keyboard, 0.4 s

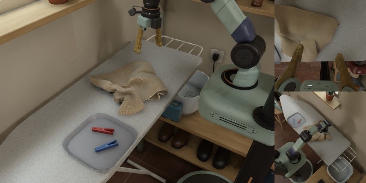R 43 471 849, -4 100 -6, 79 7 61, 95. Camera 1492, 0 64 77, 100 0 0

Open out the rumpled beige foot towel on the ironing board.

> d1 f49 w9 i1 e8 j1
